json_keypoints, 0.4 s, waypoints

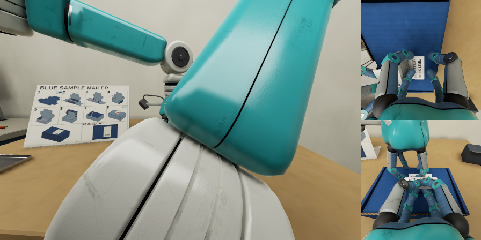R 421 -10 123, 95 -6 -31, -26 -71 -65, 0, tips 0 -5 121, 6 0 122, 0 6 122, -6 0 121. L 491 13 100, 1 0 -100, 75 66 1, 42, tips 0 28 123, 28 0 123, 0 -27 123, -28 0 123. Base. Head 0 14. Camera 170 0 245, 97 0 -25, 0 -100 0
{"right": {"points": [307.1, -2.6, 159.9, 423.6, -2.7, 129.5, 418.4, -16.9, 116.4], "thumb": [0.0, -5.3, 121.3], "index": [6.4, 0.0, 121.8], "middle": [0.0, 5.7, 121.8], "ring": [-5.7, 0.0, 121.4]}, "left": {"points": [490.6, 12.9, 219.9, 514.4, 33.8, 100.1, 468.0, -6.9, 99.7], "thumb": [0.0, 28.2, 122.9], "index": [27.9, 0.0, 123.0], "middle": [0.0, -26.9, 122.8], "ring": [-27.6, 0.0, 122.8]}, "base": [0.0, 0.0, 0.000], "head": [0.001, 0.249]}

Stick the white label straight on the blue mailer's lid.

{"right": {"points": [310.2, -2.6, 157.6, 425.6, -2.7, 123.1, 420.0, -16.9, 110.2], "thumb": [-1.0, 20.8, 98.3], "index": [-30.4, 0.0, 81.8], "middle": [-1.0, -31.1, 81.9], "ring": [30.3, 2.0, 82.4]}, "left": {"points": [489.1, 13.5, 205.7, 513.6, 35.0, 85.9, 465.7, -7.0, 85.5], "thumb": [0.0, 28.2, 122.7], "index": [28.3, 0.0, 122.8], "middle": [0.0, -29.2, 123.6], "ring": [-27.9, 0.0, 122.9]}}
